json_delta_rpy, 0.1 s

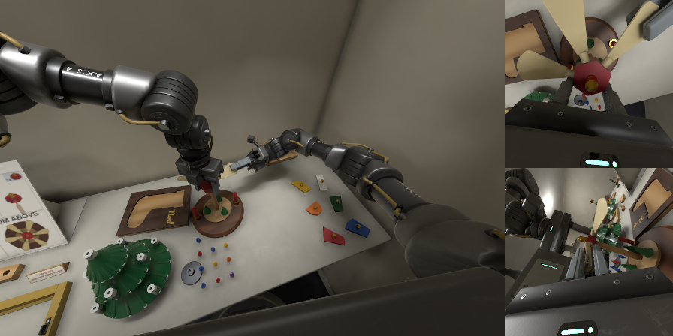R 520 -4 185, -46 88 9, 41 30 -86, 18. L 447 78 184, 0 0 -100, -42 -91 0, 51. Base. Camera 129 -12 606, 67 -10 -74, -15 -99 0

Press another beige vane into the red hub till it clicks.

{"right": {"position": {"x": 11.8, "y": -16.2, "z": 1.6}, "rotation": {"roll": -2.1, "pitch": -0.7, "yaw": -0.1}}, "left": {"grip": 0.38}}
